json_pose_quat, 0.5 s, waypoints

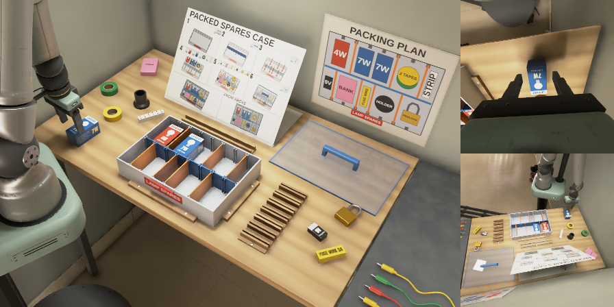R 235 268 74, 8 3 -100, -32 95 0, 63. Base. Camera -4 -884 1016, 41 59 -70, 83 -56 1
{"arm": {"position": [0.235, 0.268, 0.074], "rotation": [0.044, -0.161, 0.986, 0.009], "gripper": 0.063}, "base": [0.000, 0.000, 0.000]}

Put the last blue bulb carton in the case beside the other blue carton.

{"arm": {"position": [0.236, 0.268, 0.052], "rotation": [0.045, -0.157, 0.987, 0.008], "gripper": 0.054}}
